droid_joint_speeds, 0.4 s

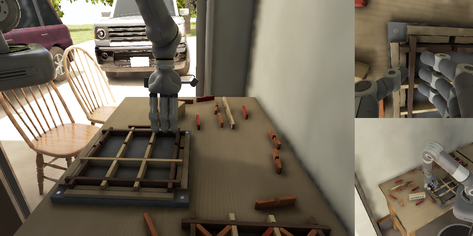R joints -6 44 -35 124 29 30 67, 419 -215 64, -11 -12 -99, -63 -76 16, 17, tips 0 -22 176, 30 19 178, 0 19 178, -30 19 178. Torso joints 880. Base. Camera 92 -755 396, 51 74 -44, 82 -58 -3

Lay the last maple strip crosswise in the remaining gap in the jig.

[-0.05, -0.05, -0.06, 0.01, -0.06, 0.06, 0.01, 0.88, 0.000, 0.000, 0.000, 0.000, 0.000, 0.000, 0.000, 0.002, 0.000, 0.000, 0.000, 0.000, 0.000, 0.000, 0.000, 0.000]
